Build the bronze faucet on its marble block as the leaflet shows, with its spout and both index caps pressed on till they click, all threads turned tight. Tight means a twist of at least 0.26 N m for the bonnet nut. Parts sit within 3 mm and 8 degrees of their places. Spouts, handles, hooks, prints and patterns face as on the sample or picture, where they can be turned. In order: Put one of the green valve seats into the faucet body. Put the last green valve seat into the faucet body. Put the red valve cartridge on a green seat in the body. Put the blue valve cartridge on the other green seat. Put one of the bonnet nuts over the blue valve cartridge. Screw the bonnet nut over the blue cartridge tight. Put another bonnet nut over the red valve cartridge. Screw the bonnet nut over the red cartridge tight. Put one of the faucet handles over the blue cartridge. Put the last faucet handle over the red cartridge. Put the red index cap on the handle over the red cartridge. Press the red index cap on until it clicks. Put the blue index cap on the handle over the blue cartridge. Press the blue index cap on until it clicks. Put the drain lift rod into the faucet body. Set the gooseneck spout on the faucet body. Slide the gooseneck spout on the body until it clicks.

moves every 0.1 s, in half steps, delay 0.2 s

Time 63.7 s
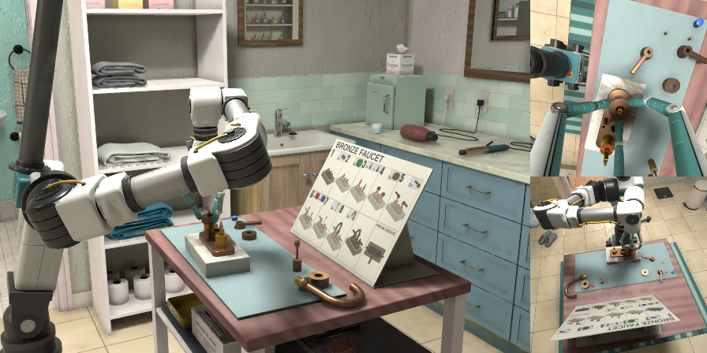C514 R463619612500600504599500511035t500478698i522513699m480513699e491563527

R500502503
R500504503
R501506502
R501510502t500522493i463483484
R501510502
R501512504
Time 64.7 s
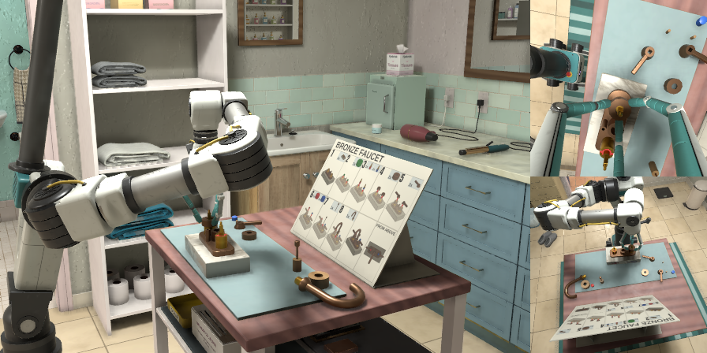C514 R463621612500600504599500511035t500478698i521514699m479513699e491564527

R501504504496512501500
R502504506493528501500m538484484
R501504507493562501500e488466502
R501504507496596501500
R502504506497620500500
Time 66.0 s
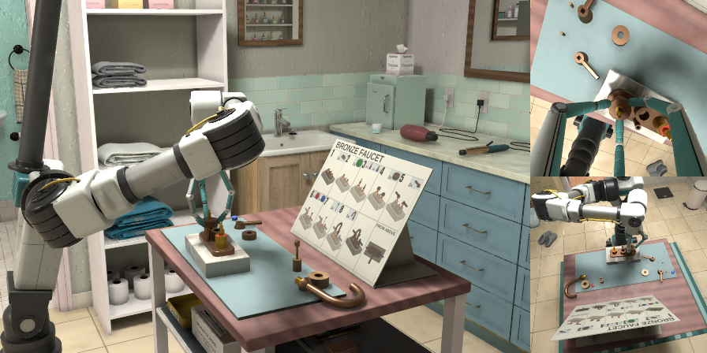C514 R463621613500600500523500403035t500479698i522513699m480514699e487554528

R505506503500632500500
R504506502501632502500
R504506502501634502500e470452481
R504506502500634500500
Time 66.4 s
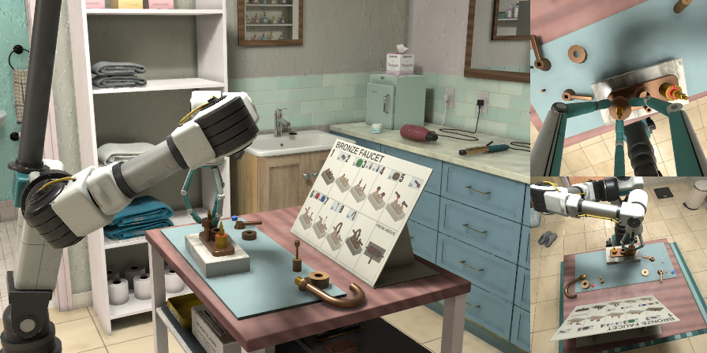C514 R463621613500600500457500410035t500479698i522514699m480514699e484547528

R504506502500634500500i461484484m536482484
R503506500500634500500e465450483
R503506500500634500500
R501506502500632500500
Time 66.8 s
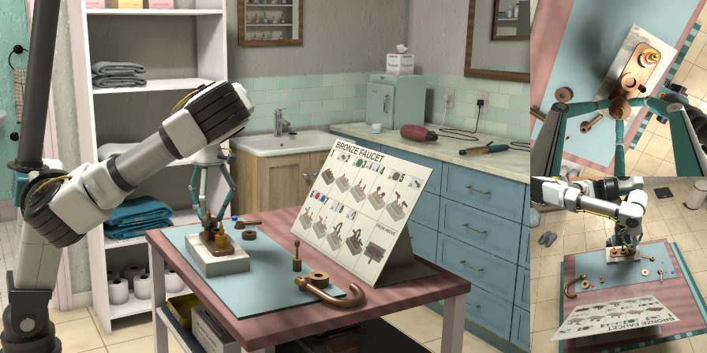C514 R464621613500600500403500475035t500479698i522514699m480514699e480541527

R501506502500632500500
R501506502500632500500e473466484
R501506502500626500500
R501506502500590500500
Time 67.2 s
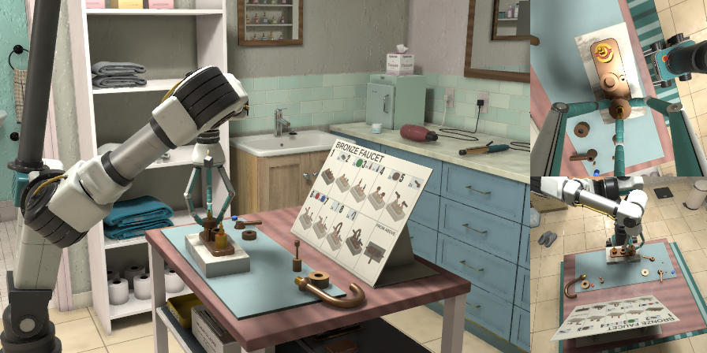C514 R464621612500600500413500550035t500479698i522514699m480514699e476534527

R501506502500550500500
R501506504
hold
hold
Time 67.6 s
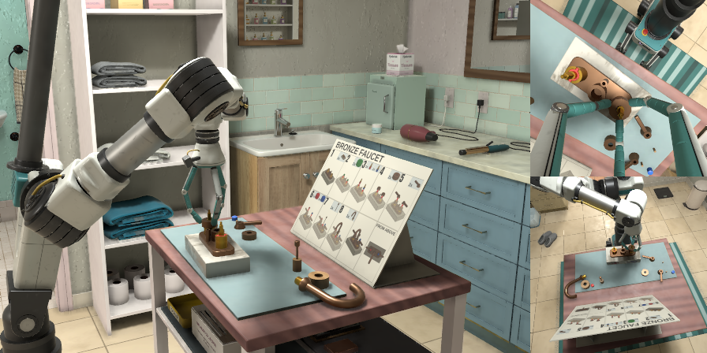C514 R464621612500600500455500589035t500479698i522514699m480513699e473531527

hold
R503504503500500500500
hold
hold
hold
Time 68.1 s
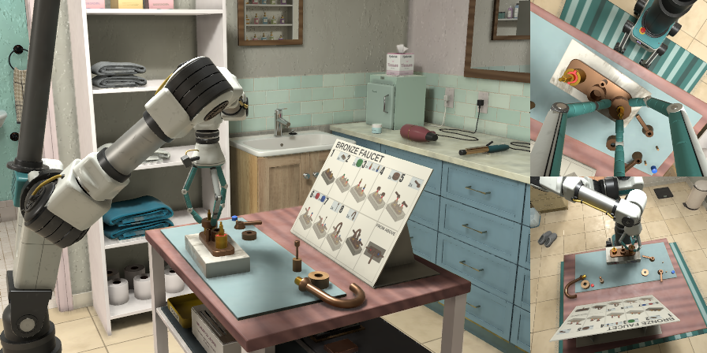C514 R464621612500600501457500590035t500479698i522514699m480513699e473531527

R503504503500500500500
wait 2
Rt501520494i461485483m536481483
Rt500514496i472489490m526486490
R501504504498496501500t500504499i491497498m508496498
R501506504497494500500t500499500i501500500m500501500
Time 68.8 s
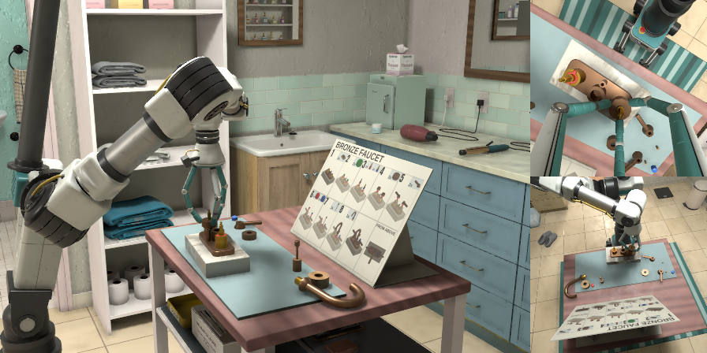C514 R464621612500600501458499591035t500479698i522514699m480513699e473531526

R500506506497484500500t500499500i501500500m499501500
R500504506500470500500t500498500i502501500m499501500
R500504506500434500500t500498500m499502500
R501502504500400500500t500495500i504502500m497503500
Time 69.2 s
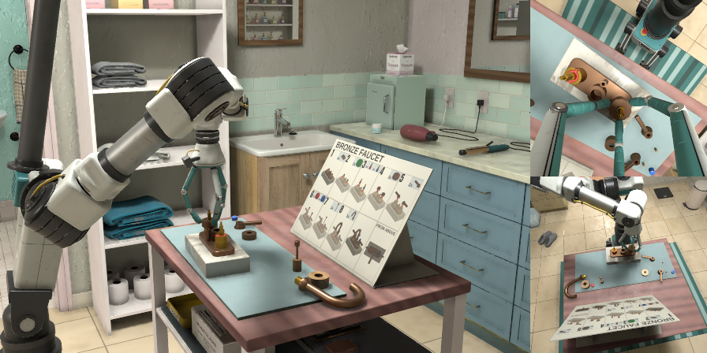C514 R464622612500600500453500588040t500476699i524515699m477514699e473531527

R501502504500378500500t500494500i503501500m496502500
R502502506500368500500t500494501i502500500m497500500e520530486
R504502505500366500500t500497501m498499500
R501502504499366498500
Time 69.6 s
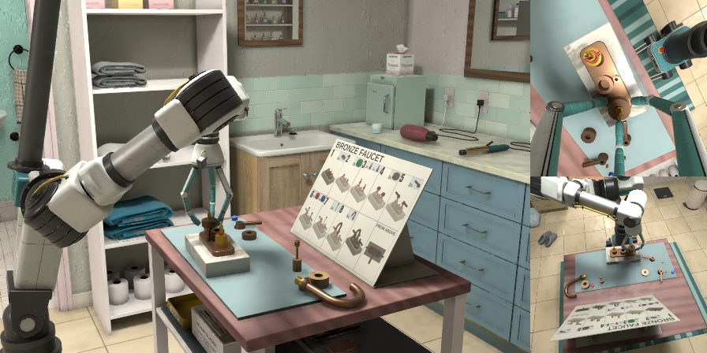C514 R464622612500600500413500549049t500470699i527516699m474517699e477537527

R501502504500366500500
R501504504500364500500e516530491
R501504504498364501500
R500504506499364498500
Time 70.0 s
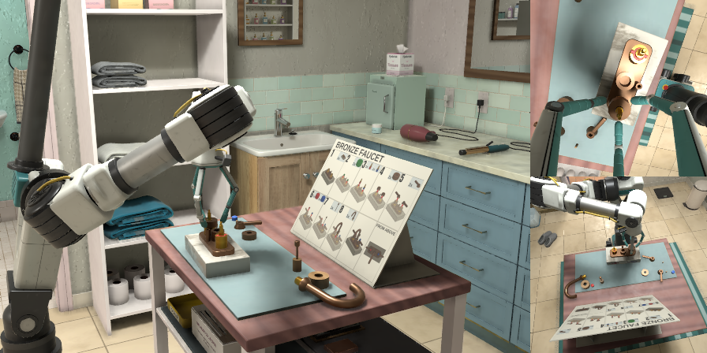C514 R464622612500600500404500473050t500468700i527516699m473516699e482544527

R500502506500366500500e512524492
R501502504500366500500
R500502503500366500500
R500502503500364500500e510524494
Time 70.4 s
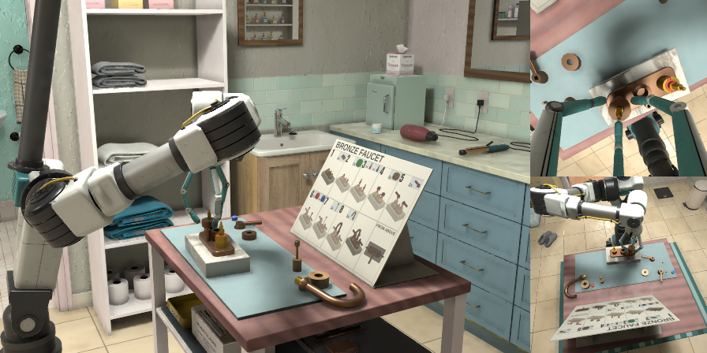C514 R463622613500600500451500413050t500468700i527516699m473516699e485550528

R500502503500364500500
R500502503500364500500
R500504503500366500500e509524495
R500504503500366500500
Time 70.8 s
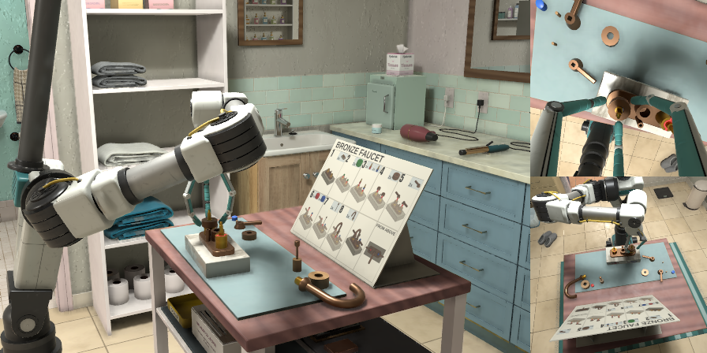C514 R463622612500600500518500402050t500468700i527516699m473516699e488556528

R500504503500366500500
R500502503500364500500e506518498
R501502502500364500500
R501502502500364500500
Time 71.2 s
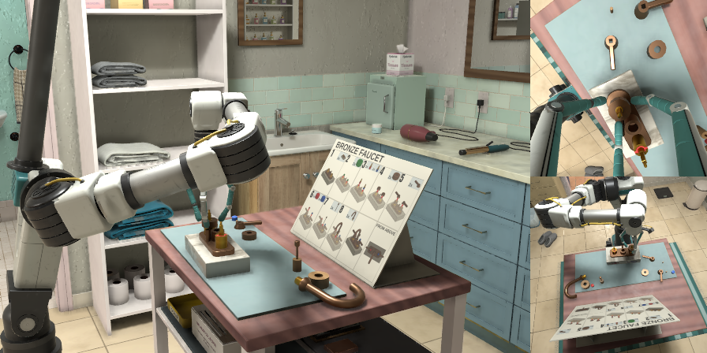C514 R463622612500600500587500451050t500468700i527516699m473516699e490562529

R501502502500364500500e506520498
R503504503499366498500
R503502503499366498500
R501502502498376501500e504516499
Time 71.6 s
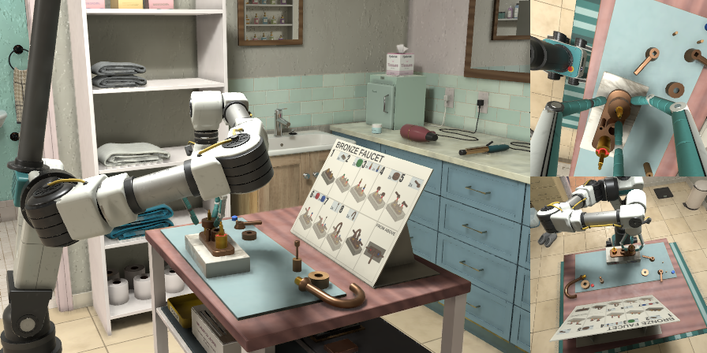C514 R463622612500600501596500528050t500468700i527516699m473516699e492567530

R501502502498412501500
hold
R501502504500484500500
hold
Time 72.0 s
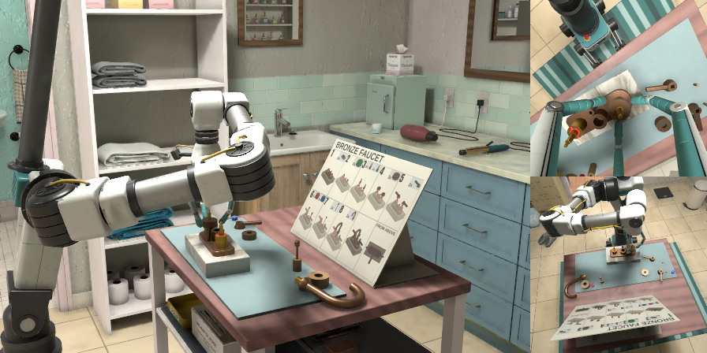C514 R463622612500600500560500580050t500468700i527516699m473516699e493571531

hold
Rt500501500
Rt500505500i496498500m504498500
R503504503500504500500
R503504503500512500500t500505500i496498500m504498500
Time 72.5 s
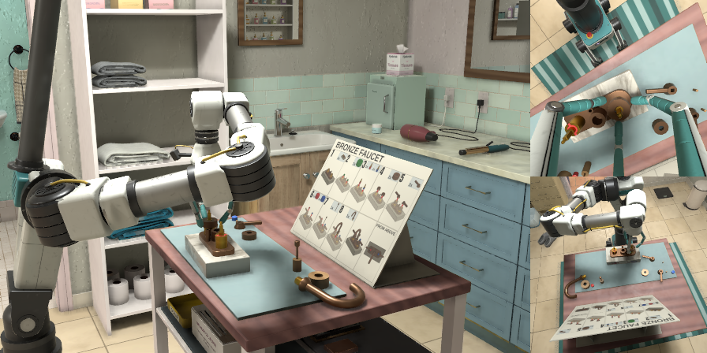C514 R463622612500600500557500582050t500469700i527516699m473516699e493571532

R503504503500526500500t500505500i497498500m504498500
R500502503500560500500t500505500i497498500m504498500
R498502504500596500500t500501500i499500500m501499500e491468486
R500502506500620500500t500510497i486493496m513491496
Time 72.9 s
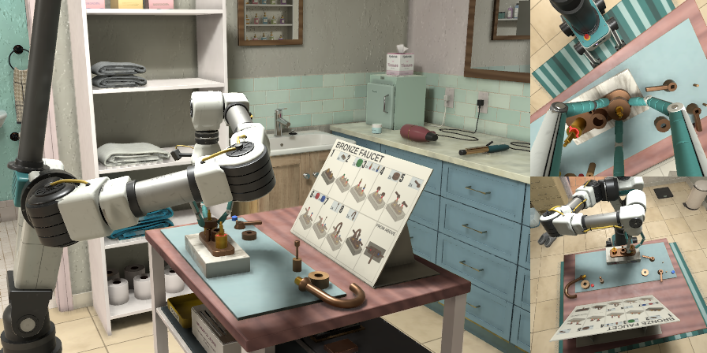C514 R463622612500600500565500576040t500475700i524513699m477514700e493571531

R500502506500630500500t500520493i474486490m526483490
R502502506500634500500t500523491i470484488m530481487e489462483
R502502506500636500500t500523492m530482487
R502502506500636500500i471483488e484454482
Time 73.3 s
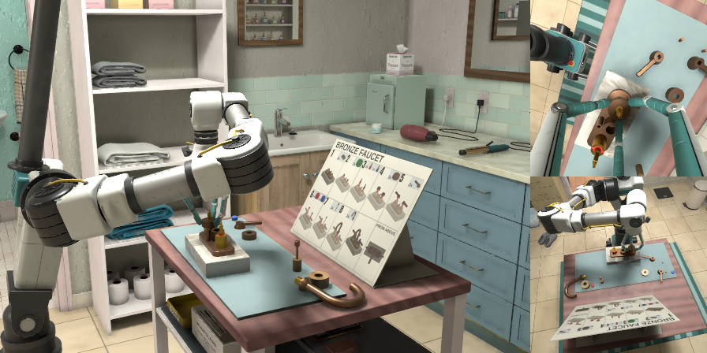C514 R463622612500600500596500529037t500477699i522513699m478513699e492567531

R502502506500634500500t500524492i469482487m533482486
R504502505500634500500t500525491i467481486m535482485
R504502505500634500500e487460482
R504502505500636500500i466482486
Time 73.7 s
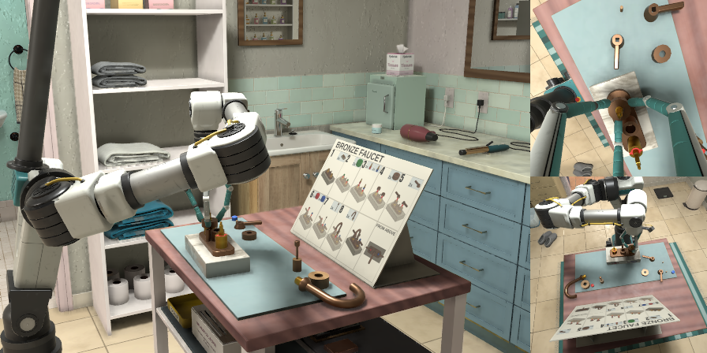C514 R463622612500600500583500444035t500478698i522513699m478512699e490562530

R504502505500636500500e483458480
R505502503500636500500
R504502502500634500500e478452480
R504502502500634500500
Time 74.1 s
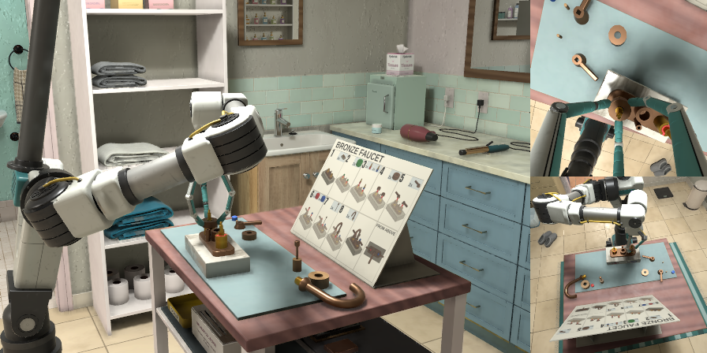C514 R463622613500600500519500402035t500478698i521513699m478513699e489557529

R504502502500634500500
R504502502500634500500
R503502500500634500500t500523493m536482485e473452481
R501502502500634500500
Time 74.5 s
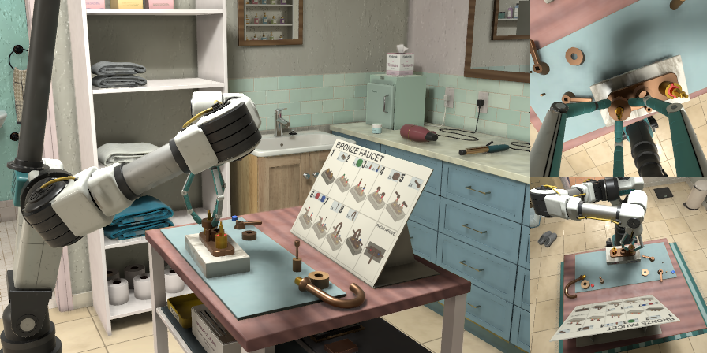C514 R464622613500600500444500417035t500478698i521513699m478512699e486551528

R501502502500636500500
R501502502500636500500e467448483
R501502502500634500500
R500502500500634500500
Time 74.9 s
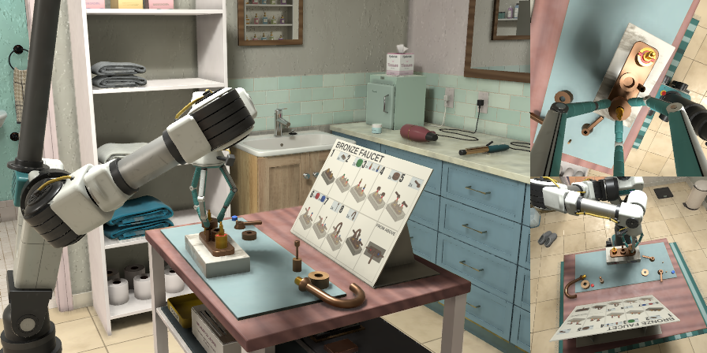C514 R464622612500600500402500481035t500478698i522513699m479513699e483545527

R500502500500634500500i465483486
R498502501501634502500e459446485
R500502503500628500500
R500502503500592500500
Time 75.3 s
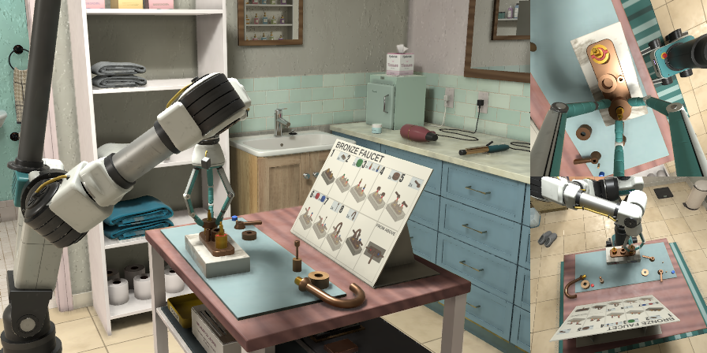C514 R464622612500600500417500556035t500478698i522513699m479513699e478538527

hold
Ri464483485m536483484
hold
hold
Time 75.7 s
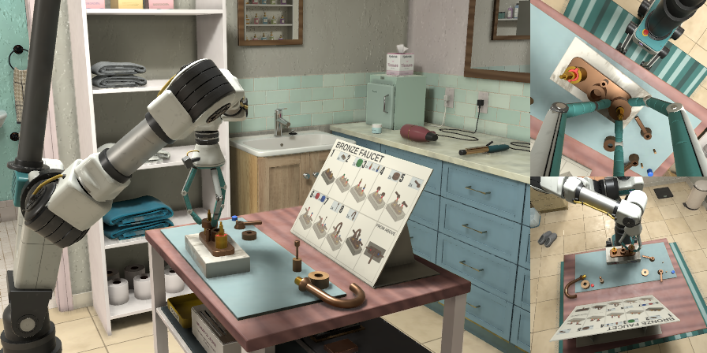C514 R464622612500600500453500588035t500478698i522513699m479513699e474532527

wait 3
R500502506
hold
hold
Rt500512497i481492494m519492494
R500502506500498500500t500501500i500500501m500500501
R500502506500488500500t500499500i501500500m499501500
R500502506500474500500t500499500i501501500m499501500
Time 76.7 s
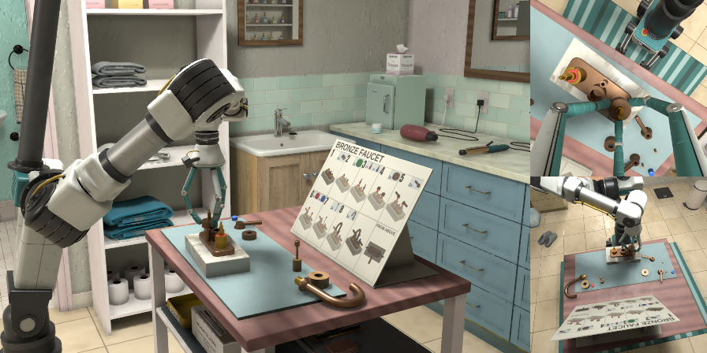C514 R464622612500600500454500589036t500478698i522513699m479513699e474532527

R501502504500438500500t500499499i501501499m499501499
R503502503498404501500t500499500i502502500m498502500
R504502505498378501500t500498500i503501500m498502500e523532481
R504504505498368501500t500498500i502501500
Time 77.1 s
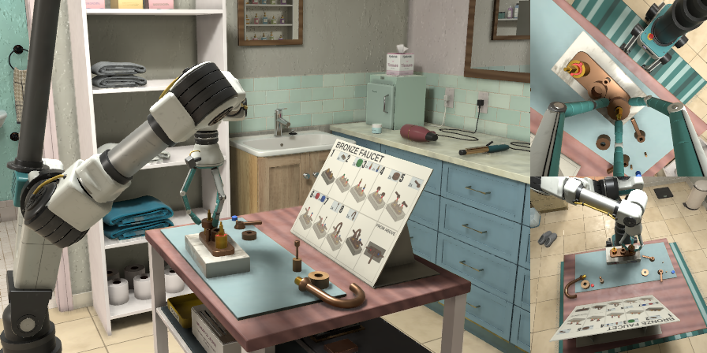C514 R463622612501600500435500576041t500474698i524514699m476514699e475533527

R502502506500364500500m498501500
R501502504500362500500t500498500i501501500e518530484
R501502504500362500500t500497501
R501502504500364500500
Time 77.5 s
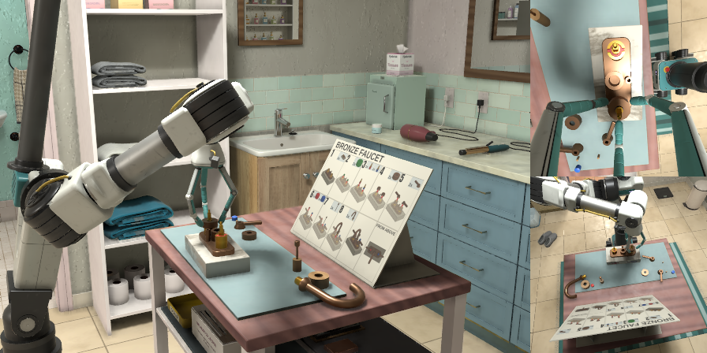C514 R463622612500600500401500511046t500472698i526515699m474516699e480541527

R501504504500364500500t500498501e515528490
R501504504500364500500
R500502506500364500500
R498502504500364500500e512526492
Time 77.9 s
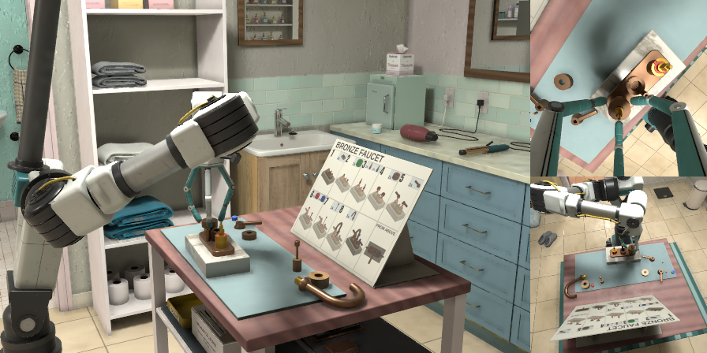C514 R464622612500600500423500436049t500469699i526516699m473516699e484548527

R501502504500362500500
R500502503500362500500
R500502503500362500500i501500501e510524494
R500502503500364500500
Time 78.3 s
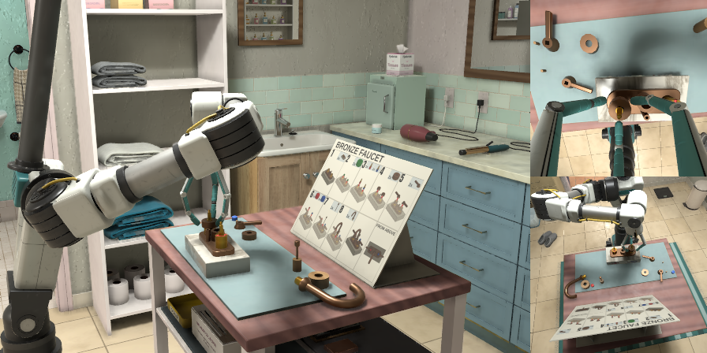C514 R463622613500600500492500400049t500469700i526516699m473516699e487554528

R500504503500364500500
R500502503500364500500e507520496
R501504502500364500500
R501502502500364500500
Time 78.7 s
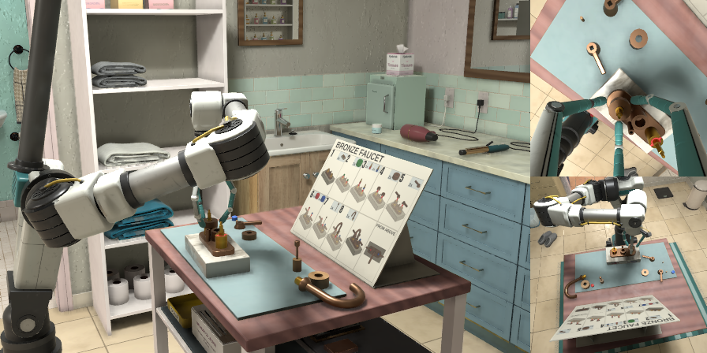C514 R463622613500600500566500425050t500469700i527516700m473516699e490560529

R501502502499362498500e506518495
R501502502500362500500
R500502503499362498500
R501504502500364500500e504518499
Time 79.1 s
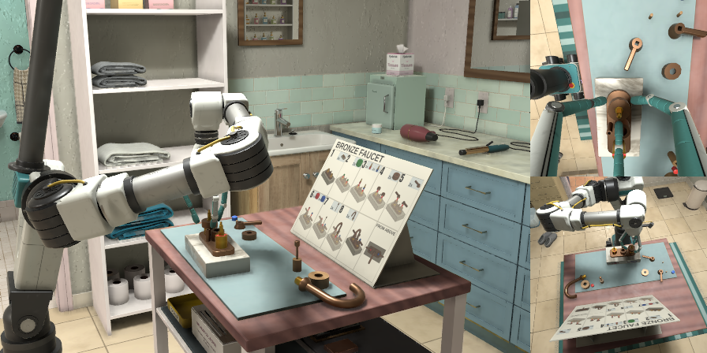C514 R463622612500600500600500494050t500469700i527516700m473516699e492565530

R503504503498364501500
R503502503500370500500
R501502502500408500500
R503502503500450500500
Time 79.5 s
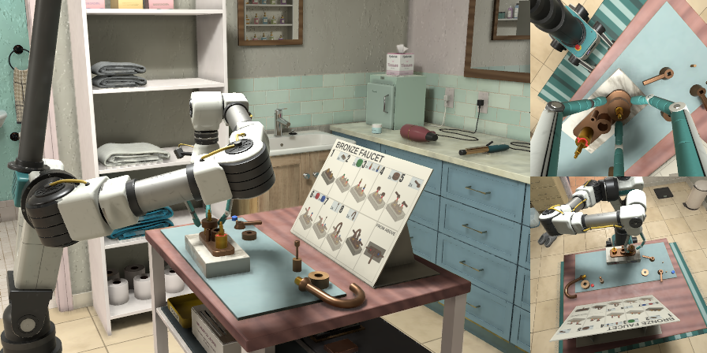C514 R463622612500600500580500560050t500469700i527516700m473516699e493570531

hold
hold
hold
hold
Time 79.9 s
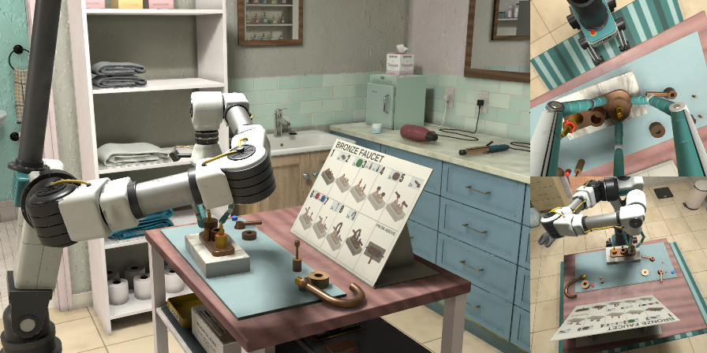C514 R463622612500600500550500587050t500469700i527516700m473516699e494573532

Rt500505500i495497500m504497500
R501502504500504500500
R501502504500512500500t500505500i495497500m504497500
R500502503500526500500t500505500i495497500m504498500e495482491
R500504503500562500500t500505500i495497500m500500499
R500504503500598500500t500505499i493497498m506496498e491468486
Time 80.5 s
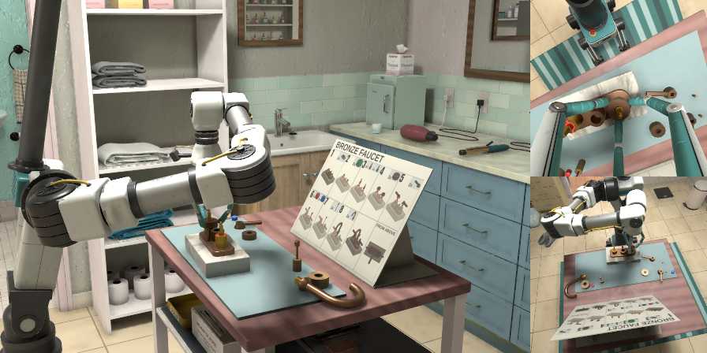C514 R463622612500600500552500586041t500474700i523513700m476514700e494573532

R501504504498622501500t500513496i480490493m519488494
R501502504498632501500t500518493i473486489m526483490e489458483
R501502504500636500500m525484491
R501502504500638500500i473488490
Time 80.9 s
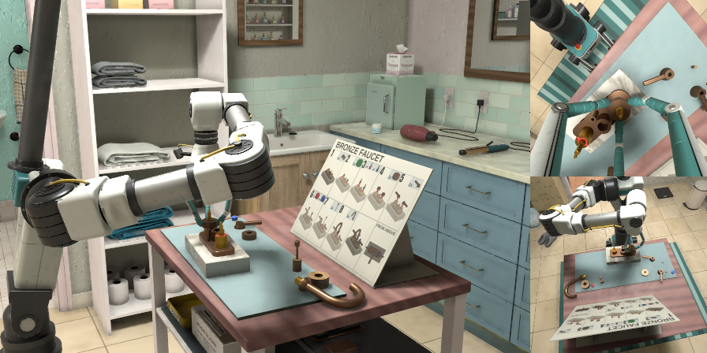C514 R463622612500600500585500553037t500477699i522512700m477514699e493569531

R501502504500638500500t500518494i472487489m526483490e486458483
R501502504500636500500t500519494i470487488m528482489
R501502504500636500500t500522493i466485486m531480487
R501502504500636500500t500523492i465484485m532479486e486460483
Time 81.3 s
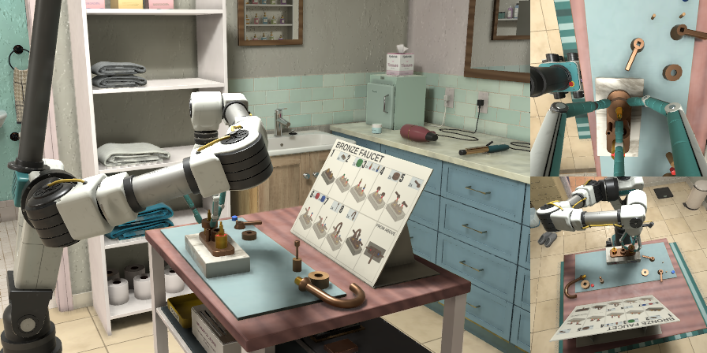C514 R463622612500600500599500487036t500478698i522511699m478514699e491564530

R503502503500638500500t500524492i463483484m534477485
R501502504500638500500
R501502504500638500500i463484484e482456481
R501502504500636500500
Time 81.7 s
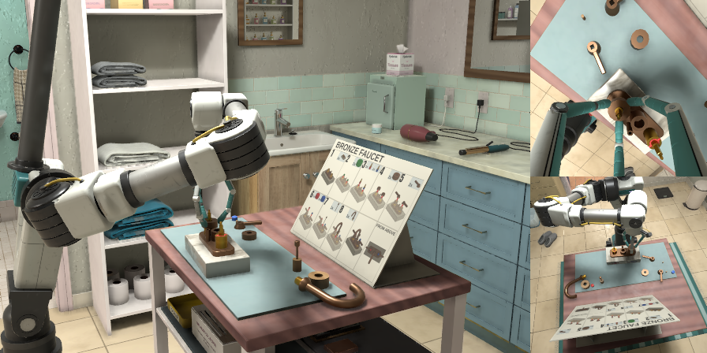C514 R463622613500600500560500420035t500478698i521511699m478514699e489559529

R500502503500636500500e477452483
R500502503500636500500
R500502503500636500500
R500502503500636500500i462485484m534478485e473450481
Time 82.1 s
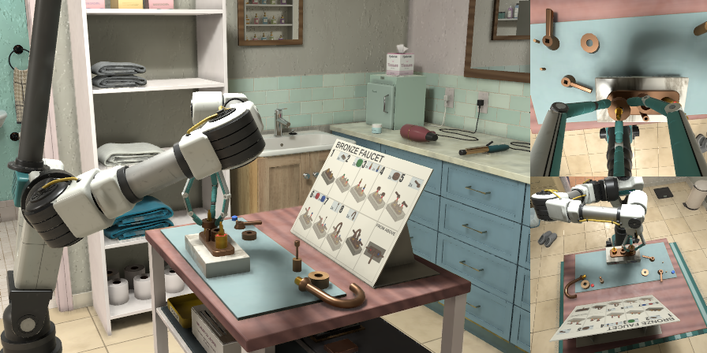C514 R464622613500600500475500403035t500478698i521511699m478514699e487553528

R500502503500638500500
R500502503500638500500
R498504504500638500500
R500502506500636500500e468448480
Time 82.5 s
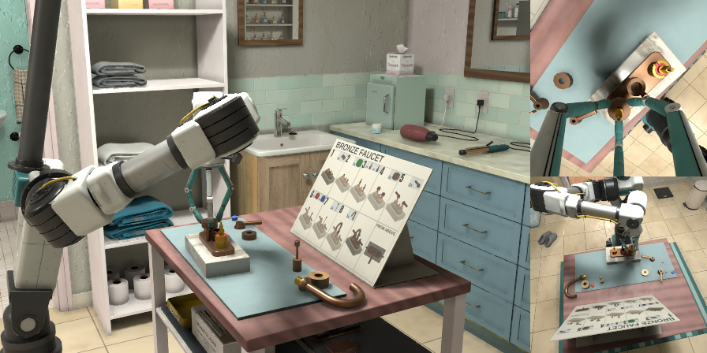C514 R464622612500600500413500450035t500478698i521511699m478513699e484547527

R500502506500636500500
R500502506500636500500
R500504506500636500500
R500504506500630500500i462486484m534480485e457446487
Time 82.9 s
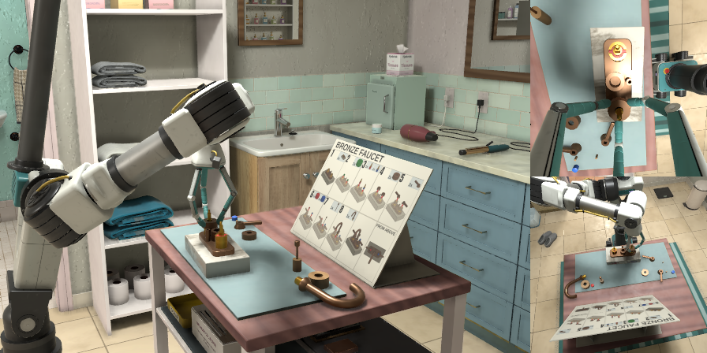C514 R464622612500600500404500527035t500478698i521512699m478513699e480540527

R500502506500594500500
R502502506
hold
hold
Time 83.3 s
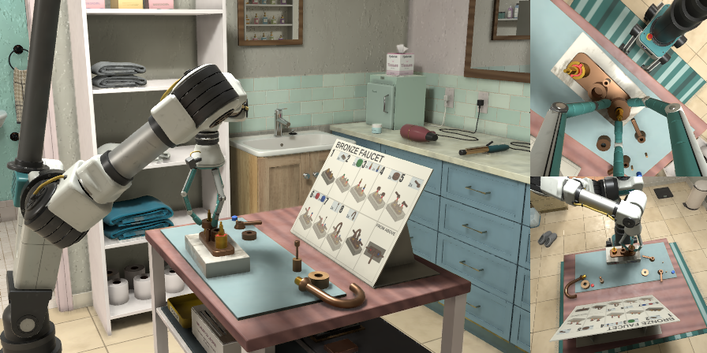C514 R463622612500600500442500581035t500478698i520512699m477513699e475533527

hold
R503504503t500523492m535481485
hold
hold
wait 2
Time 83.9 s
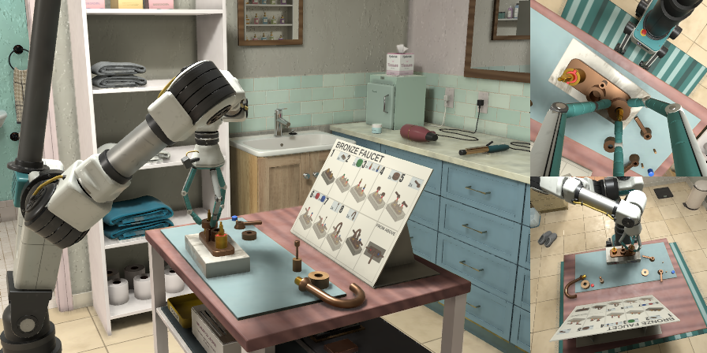C514 R463622611500600500454499589035t500478698i520512699m477513699e474533527

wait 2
Rt500522493m536481485
Rt500521493i465485485m535482486
Rt500510497i482493494m517491495
R502502506t500499500i500500501m500500501
R504502507499492498500i501501500m499500500
R502502506499482498500t500499500i501501500m499501500
R502504506500452500500t500499499i501501499m498501499
R502502506500414500500t500498500i501501500m497502500
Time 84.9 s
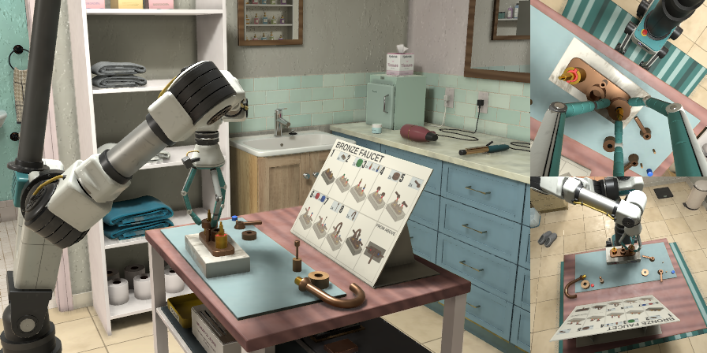C514 R463622612500600500451500587040t500476698i523513700m476514700e474533527

R502502506500382500500t500497500i502502500
R502502506500366500500t500498500i502501500m499500500e521532488
R501502504500362500500i502501500
R501502504499360498500t500498501i502500500
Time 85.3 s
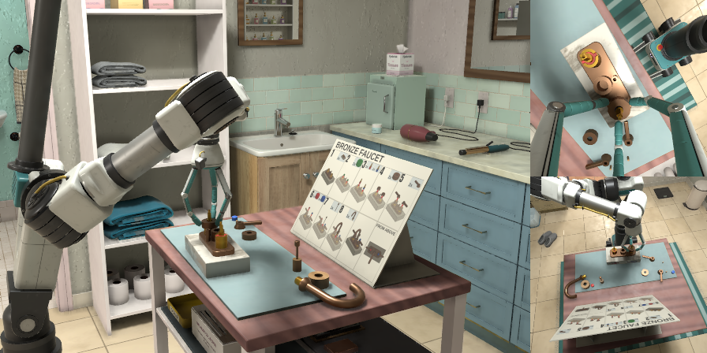C514 R464622612500600500415500553045t500473698i524515699m473515699e478537527

R501504504500360500500t500497501i502500500m500501500e518532490
R501504504500358500500t500497501
R501502504500358500500
R501502504500358500500e514526491
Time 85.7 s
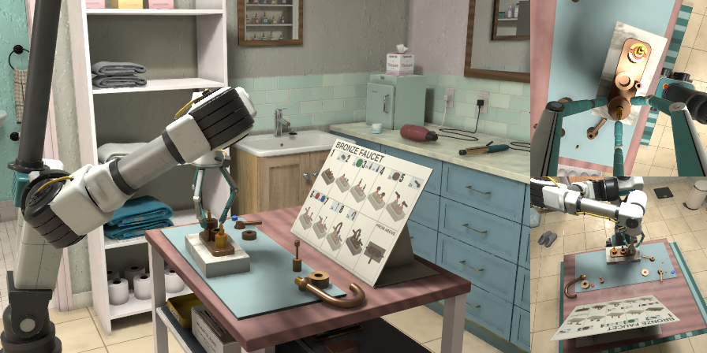C514 R463622612500600500403500475048t500470699i526515699m473515699e482544527

R500502506500360500500
R498502504499360498500
R498504504500360500500
R501504504500360500500e513528494
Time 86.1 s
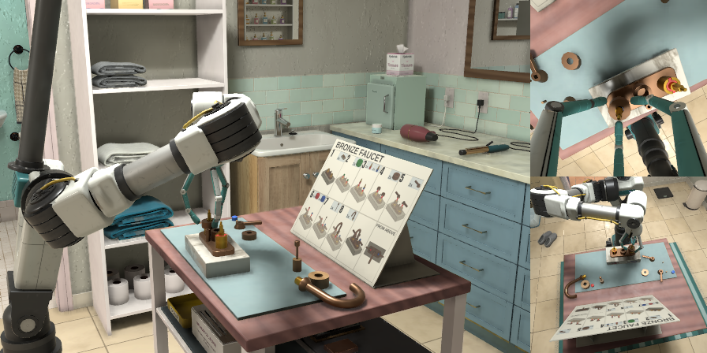C514 R463622613500600500444500417049t500469699i527516699m474516699e486551528

R500502503500360500500
R500502503500358500500e507518496
R500502503500358500500
R501504502500358500500
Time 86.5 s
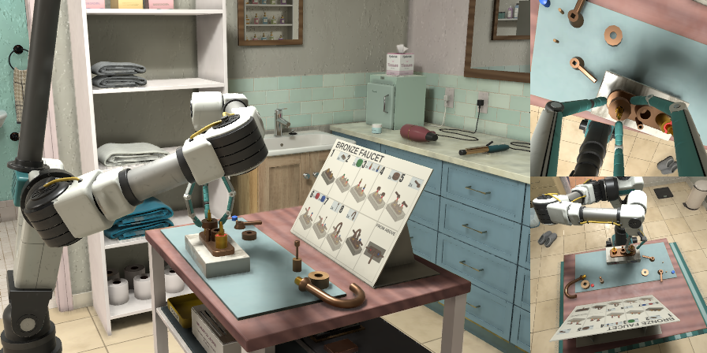C514 R463622613500600500532500405049t500469699i527516699m473516699e489557529

R501502502500360500500e507522496
R500502500500360500500
R501502502500360500500
R501504502500358500500e506522500
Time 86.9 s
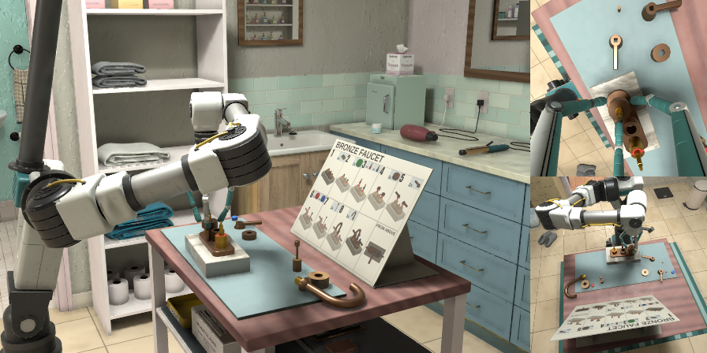C514 R463622612500600500591500459049t500469699i527516699m473516699e491563530

R503504503500358500500
R501502502500358500500e503514500
R501502502499360498500
R503502503499360498500
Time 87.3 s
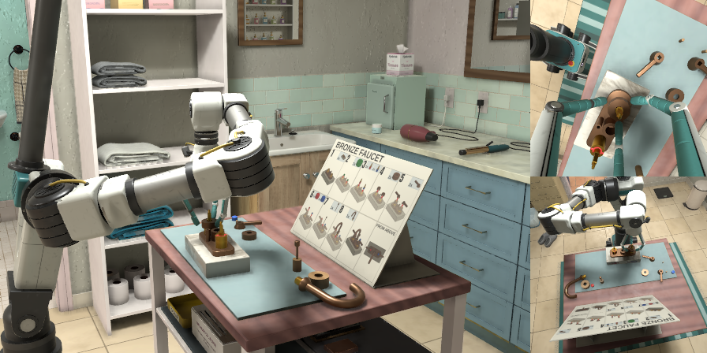C514 R463622612500600500592500539049t500469699i527516699m473516699e492568531

R503504503500388500500
R501502504498432501500
R503502503
hold
